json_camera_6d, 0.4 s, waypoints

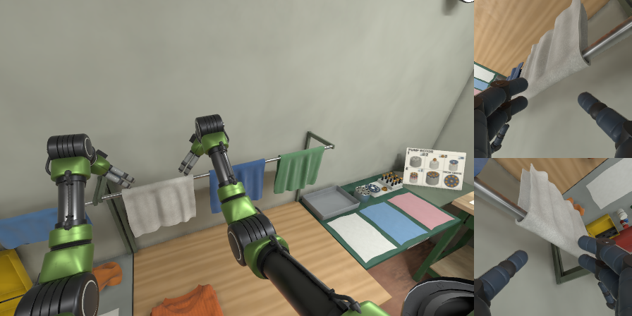R -189 33 818, -53 70 47, -22 42 -88, 56, tips 0 -37 145, 12 36 147, -12 36 146. L -402 77 740, 33 52 79, -84 -22 50, 56, tips 0 37 145, 12 -36 146, -12 -36 147. Base. Head -22 30. Camera 1872, 0 -86 -50
{"right": {"position": [-0.189, 0.033, 0.818], "rotation": [0.819, 0.570, 0.072, -0.217, 0.423, -0.879], "gripper": 0.056, "thumb": [0.000, -0.037, 0.145], "index": [0.012, 0.036, 0.147], "middle": [-0.012, 0.036, 0.146]}, "left": {"position": [-0.402, 0.077, 0.740], "rotation": [-0.429, 0.827, -0.363, -0.841, -0.218, 0.496], "gripper": 0.056, "thumb": [0.000, 0.037, 0.145], "index": [0.012, -0.036, 0.146], "middle": [-0.012, -0.036, 0.147]}, "base": [0.000, 0.000, 0.000], "head": [-0.386, 0.524]}

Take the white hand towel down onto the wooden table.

{"right": {"position": [-0.205, 0.032, 0.829], "rotation": [0.972, 0.097, 0.213, 0.114, 0.601, -0.791], "gripper": 0.057, "thumb": [0.000, -0.038, 0.145], "index": [0.012, 0.037, 0.147], "middle": [-0.012, 0.037, 0.146]}, "left": {"position": [-0.397, 0.071, 0.760], "rotation": [-0.788, 0.465, -0.405, -0.611, -0.505, 0.610], "gripper": 0.057, "thumb": [0.000, 0.038, 0.145], "index": [0.012, -0.037, 0.146], "middle": [-0.012, -0.037, 0.147]}, "base": [0.000, 0.000, 0.000], "head": [-0.384, 0.525]}
